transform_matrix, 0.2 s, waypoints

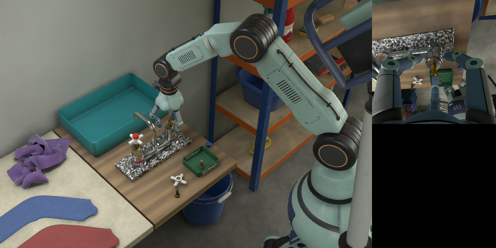R 511 -184 111, 0 1 -100, -95 -32 0, 53, tips 0 -35 146, 32 13 146, -27 20 146. Base. Camera 181 983 1226, 17 -72 -68, -97 -23 0
matrix: 0.320 -0.947 -0.001 0.511 -0.947 -0.320 0.008 -0.184 -0.008 -0.002 -1.000 0.111; gripper: 0.053; thumb: 0.000 -0.035 0.146; index: 0.032 0.013 0.146; middle: -0.027 0.020 0.146
base: 0.000 0.000 0.000

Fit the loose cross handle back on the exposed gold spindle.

matrix: 0.324 -0.946 -0.001 0.510 -0.946 -0.324 0.008 -0.181 -0.008 -0.002 -1.000 0.146; gripper: 0.056; thumb: 0.000 -0.036 0.146; index: 0.032 0.017 0.146; middle: -0.031 0.019 0.146
